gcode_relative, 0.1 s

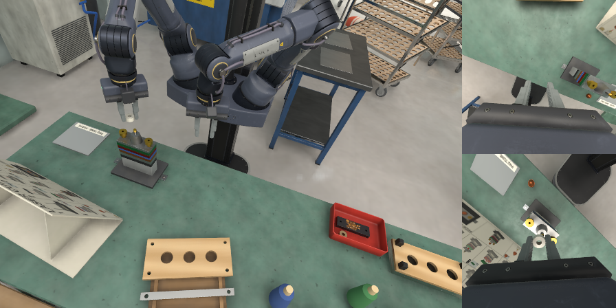R 521 -145 1044, -1 -1 -100, -71 70 0, 25. L 487 81 1046, 0 0 -100, 33 -94 0, 33. Base. Camera 1032 253 1576, -68 -10 -73, -30 94 16

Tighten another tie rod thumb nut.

T1 G91 G1 X0.5 Y2.1 Z-7.1 A0.0 B0.0 C0.0 S0.0
T2 G91 G1 X-1.4 Y5.0 Z-6.5 A-0.1 B-0.2 C2.1 S32.6
